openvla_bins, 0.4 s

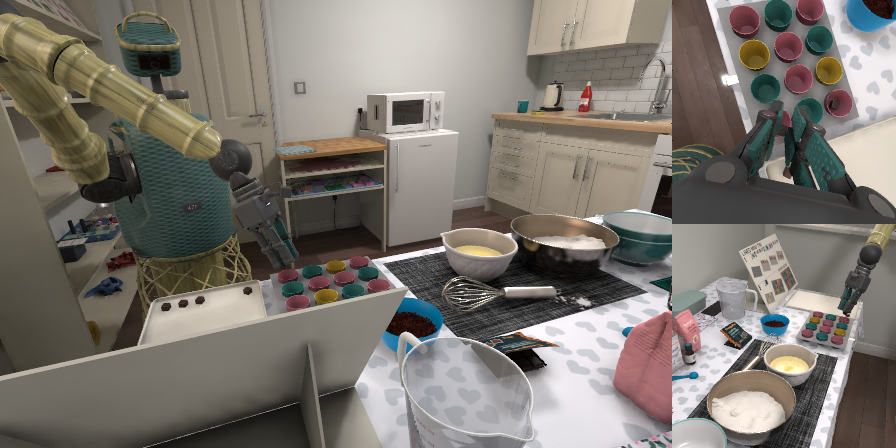R -116 70 763, 44 87 22, -26 36 -90, 14. Base. Camera 424, -5 -93 -37

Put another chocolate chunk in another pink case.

137 130 131 128 128 128 26 128 128 128
